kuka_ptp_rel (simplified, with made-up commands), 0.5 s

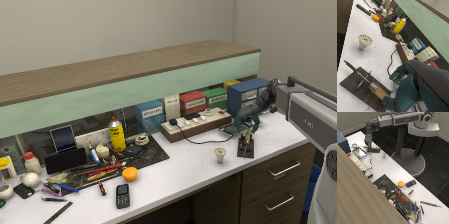R joints 75 82 112 37 -75 -86, 311 -556 77, 0 -4 -100, 100 5 0, 43, tips 15 18 122, 24 77 123, 6 77 123, -8 31 78, -18 32 70. Torso joints 615. Camera 278 444 653, 34 -84 -43, -94 -34 -8

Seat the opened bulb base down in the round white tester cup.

PTP_REL {A1 -6.09, A2 3.75, A3 -44.3, A4 -0.04, A5 -4.27, A6 6.35}
GRIP(53.6)
SET_thumb({thumb_x -0.1, thumb_y -3.8, thumb_z 0.0})
SET_index({index_x 0.0, index_y 4.5, index_z 0.0})
SET_middle({middle_x 0.0, middle_y 4.1, middle_z 0.1})
